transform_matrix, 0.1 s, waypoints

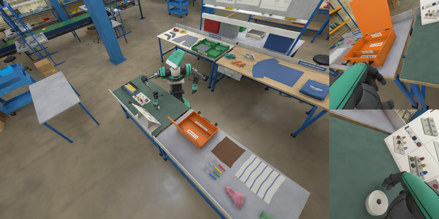R 517 -340 34, 0 1 -100, 99 -17 -1, 74, tips 15 2 124, 24 92 126, 7 91 126, -10 40 66, -21 39 60. L 450 203 183, 6 -19 -98, -98 19 -9, 23, tips 15 -21 124, 15 -73 125, 6 -43 74, -10 -40 66, -21 -39 60. Base. Camera 1903 -119 1656, -63 -6 -78, 5 99 -12
right matrix: 0.170 0.985 -0.005 0.517 0.985 -0.170 0.010 -0.340 0.009 -0.006 -1.000 0.034; gripper: 0.074; thumb: 0.015 0.002 0.124; index: 0.024 0.092 0.126; middle: 0.007 0.091 0.126; ring: -0.010 0.040 0.066; little: -0.021 0.039 0.060
left matrix: -0.200 -0.978 0.058 0.450 -0.964 0.187 -0.189 0.203 0.174 -0.093 -0.980 0.183; gripper: 0.023; thumb: 0.015 -0.021 0.124; index: 0.015 -0.073 0.125; middle: 0.006 -0.043 0.074; ring: -0.010 -0.040 0.066; little: -0.021 -0.039 0.060
base: 0.000 0.000 0.000

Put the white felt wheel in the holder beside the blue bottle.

right matrix: 0.170 0.985 0.003 0.517 0.985 -0.170 0.002 -0.340 0.003 0.002 -1.000 0.024; ring: -0.010 0.039 0.064; little: -0.022 0.040 0.059
left matrix: -0.196 -0.979 0.052 0.451 -0.965 0.183 -0.188 0.203 0.175 -0.087 -0.981 0.182; gripper: 0.022; thumb: 0.015 -0.020 0.124; ring: -0.010 -0.040 0.065; little: -0.021 -0.040 0.058
